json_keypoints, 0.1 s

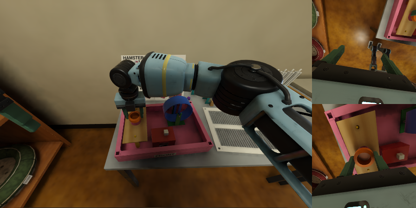R 507 98 904, 0 0 -100, 10 -99 0, 55. L 335 332 1084, 0 0 -100, 0 -100 0, 110. Base. Head 0 45. Camera 207 0 1278, 71 0 -71, 0 -100 0
{"right": {"points": [506.8, 98.0, 1023.6, 502.9, 135.6, 903.7, 510.6, 60.7, 903.6]}, "left": {"points": [334.9, 332.3, 1203.6, 334.7, 267.4, 1083.6, 334.7, 397.4, 1083.7]}, "base": [0.0, 0.0, 0.000], "head": [0.001, 0.787]}

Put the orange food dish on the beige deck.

{"right": {"points": [506.7, 98.0, 1015.6, 503.4, 130.7, 895.7, 510.1, 65.6, 895.6]}, "left": {"points": [334.7, 332.6, 1203.7, 334.5, 267.6, 1083.6, 334.5, 397.6, 1083.7]}, "base": [0.0, 0.1, 0.000], "head": [-0.001, 0.787]}
